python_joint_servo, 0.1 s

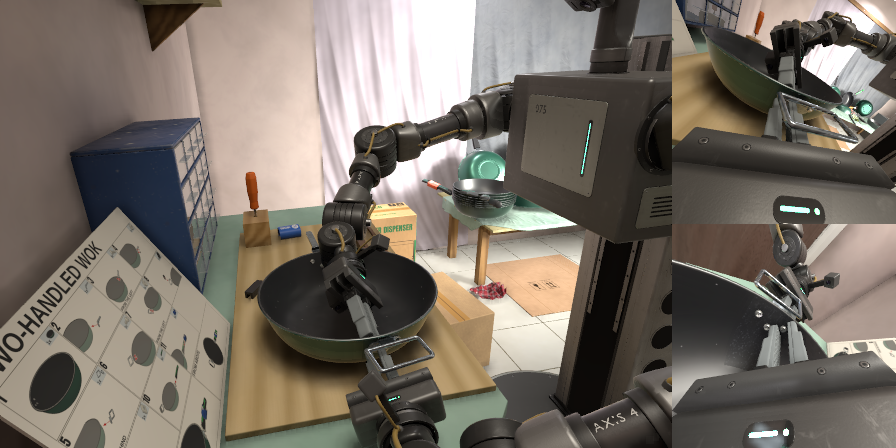R joints 80 0 -113 64 8 25 -151, 576 216 88, -4 96 -28, 57 26 78, 12. L joints 62 49 -93 66 5 73 -101, 574 250 72, -2 -100 1, -97 2 23, 7. Torso joints 600. Base. Camera 701 727 475, -15 -92 -36, -98 18 -5
right.servo_j([1.401, -0.004, -1.980, 1.116, 0.132, 0.439, -2.641])
right.gripper.move(0.012)
left.servo_j([1.088, 0.847, -1.617, 1.160, 0.093, 1.281, -1.768])
left.gripper.move(0.007)
torso.move(0.600)
base.move(0.000, 0.000, 0.000)

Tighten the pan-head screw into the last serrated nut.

right.servo_j([1.435, -0.031, -2.102, 1.095, 0.274, 0.436, -2.980])
left.servo_j([1.088, 0.846, -1.617, 1.158, 0.093, 1.279, -1.768])
left.gripper.move(0.000)
